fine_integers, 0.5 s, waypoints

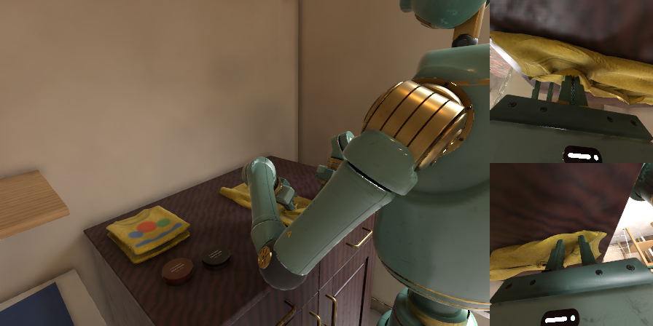R 354 -69 22, 3 50 -87, -100 2 -2, 27. L 417 37 34, -1 -63 -77, 100 0 -1, 3. Base. Camera -73 672 487, 69 -64 -35, -70 -72 -6
35357,-6865,2179,-19059,19287,4886,2708,41661,3671,3447,18286,18250,-6616,346,0,0,0

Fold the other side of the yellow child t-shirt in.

35385,-6898,2200,-19058,19288,4882,2712,41689,3822,2999,18291,18265,-6582,224,4,-58,2
